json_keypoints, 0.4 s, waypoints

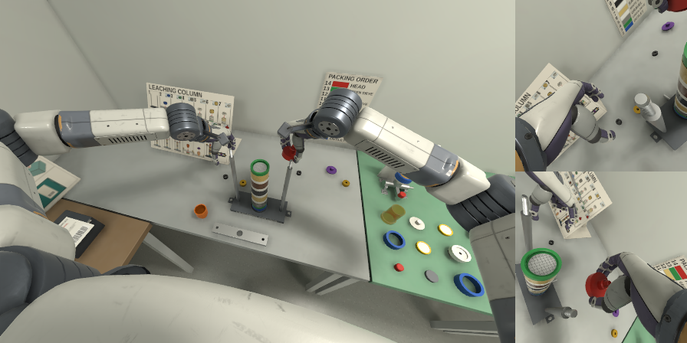R 540 23 251, 0 0 -100, 81 58 0, 48, tips 15 14 125, 24 77 126, 7 78 125, -10 42 56, -22 42 51. L 536 251 187, 0 0 -100, -97 23 0, 72, tips 14 -3 124, 24 -91 126, 6 -91 125, -10 -40 66, -21 -39 59. Base. Head 15 51. Camera 124 20 655, 61 16 -78, 26 -97 0
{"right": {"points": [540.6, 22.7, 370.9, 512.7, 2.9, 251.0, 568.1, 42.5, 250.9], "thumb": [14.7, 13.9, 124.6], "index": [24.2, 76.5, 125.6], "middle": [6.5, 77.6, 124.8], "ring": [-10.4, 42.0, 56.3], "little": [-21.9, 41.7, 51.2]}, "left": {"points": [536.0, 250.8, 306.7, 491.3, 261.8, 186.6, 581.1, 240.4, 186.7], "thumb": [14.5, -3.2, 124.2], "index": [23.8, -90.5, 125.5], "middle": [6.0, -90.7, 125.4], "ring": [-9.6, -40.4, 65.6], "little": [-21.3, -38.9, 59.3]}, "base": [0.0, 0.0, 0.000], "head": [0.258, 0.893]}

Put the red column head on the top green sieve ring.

{"right": {"points": [490.3, 91.3, 406.9, 468.5, 76.1, 286.9, 512.1, 106.5, 286.9], "thumb": [17.9, 50.7, 114.5], "index": [21.8, 55.9, 120.7], "middle": [6.0, 59.9, 119.9], "ring": [-10.6, 42.2, 56.2], "little": [-21.4, 41.7, 51.0]}, "left": {"points": [510.4, 297.4, 258.9, 465.7, 310.9, 138.9, 555.2, 284.3, 138.9], "thumb": [14.5, -3.1, 124.2], "index": [23.8, -90.3, 124.6], "middle": [6.0, -90.9, 125.3], "ring": [-9.6, -40.4, 65.7], "little": [-20.7, -39.0, 58.9]}, "base": [0.0, -0.2, 0.000]}
